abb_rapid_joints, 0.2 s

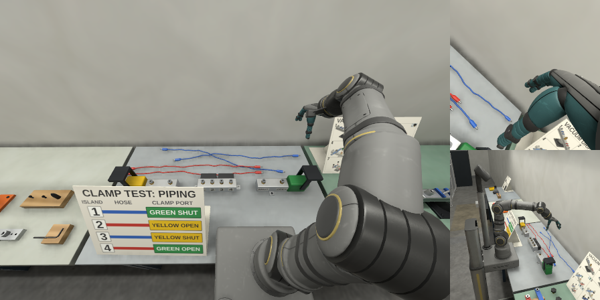R joints 21 -8 -5 101 18 55 -33, 440 -129 347, 0 0 -100, 100 0 0, 81, tips 13 -10 103, 18 89 104, 3 90 105. Torso joints 581. Base. Camera 16 158 701, 66 0 -75, -1 -100 0
MoveAbsJ [21.1,-7.8,-5.5,100.7,18.5,54.6,-33.1], vmax, fine, tool0;
g_MoveTo 80.6;
Set_thumb [12.6,-10.3,103.3];
Set_index [17.8,89.0,104.3];
Set_middle [3.4,89.6,105.3];
Set_torso [581.1];
Set_base [0.0,0.0,0.0];

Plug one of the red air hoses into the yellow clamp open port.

MoveAbsJ [21.1,-8.0,-5.6,100.8,18.5,54.7,-33.2], vmax, fine, tool0;
Set_base [54.2,1.0,0.0];
